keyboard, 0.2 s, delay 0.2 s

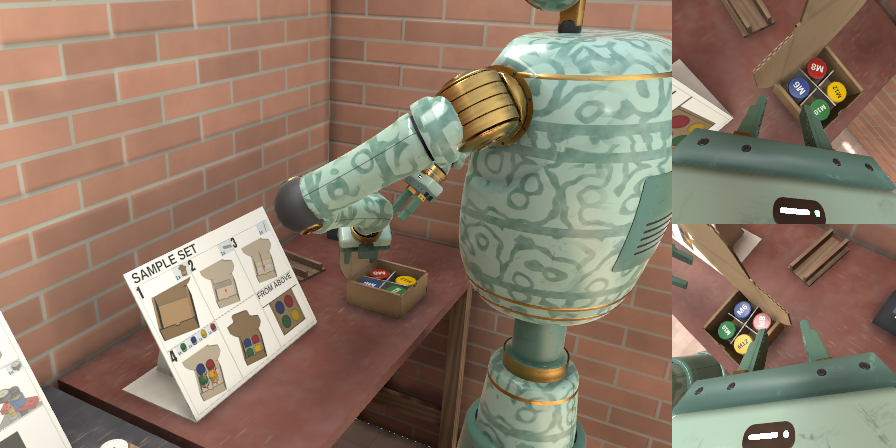R 174 601 1598, -65 73 -22, -32 -1 95, 45. L 64 627 1366, -6 79 61, 99 -1 12, 47. Base. Camera 784, 1 37 93, 100 -1 0

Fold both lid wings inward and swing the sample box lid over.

L> a5 r4 s1 i1 q1
